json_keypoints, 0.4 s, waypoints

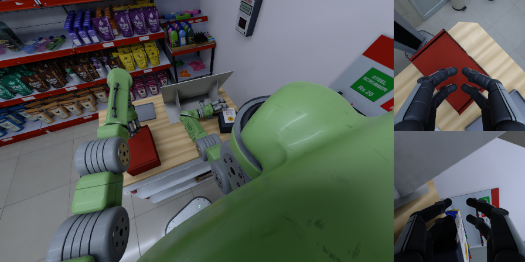R 427 -573 943, -34 -94 -3, -20 5 98, 26, tips 18 -21 147, 18 21 146, -18 21 146, -18 -21 147. L 566 -33 1020, -18 33 -93, 88 47 0, 7, tips 19 11 147, 18 -11 147, -18 -12 146, -18 12 146. Base. Head -41 57. Camera 87 -48 1584, 41 -36 -84, -65 -76 0
{"right": {"points": [468.0, -460.6, 946.1, 431.6, -574.3, 920.1, 422.2, -572.2, 965.4], "thumb": [18.4, -21.2, 146.8], "index": [18.4, 21.1, 146.2], "middle": [-18.4, 21.0, 146.4], "ring": [-18.4, -21.0, 146.6]}, "left": {"points": [586.8, -72.5, 1131.1, 577.3, -26.5, 1019.9, 553.8, -39.1, 1019.9], "thumb": [18.5, 11.4, 146.7], "index": [18.4, -11.3, 146.8], "middle": [-18.4, -11.7, 146.4], "ring": [-18.4, 11.6, 146.4]}, "base": [0.0, 0.0, 0.000], "head": [-0.713, 0.993]}

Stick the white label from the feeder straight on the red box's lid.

{"right": {"points": [468.2, -460.1, 945.8, 430.9, -573.7, 925.0, 423.7, -572.1, 960.2], "thumb": [18.4, -15.2, 146.8], "index": [18.4, 17.0, 146.2], "middle": [-18.4, 17.0, 146.4], "ring": [-18.4, -16.0, 146.6]}, "left": {"points": [586.8, -72.6, 1131.2, 577.4, -26.6, 1019.9, 553.9, -39.2, 1019.9], "thumb": [18.5, 11.6, 146.8], "index": [18.4, -11.0, 146.6], "middle": [-18.4, -11.3, 146.6], "ring": [-18.4, 12.0, 146.5]}, "base": [0.1, 0.0, 0.000]}
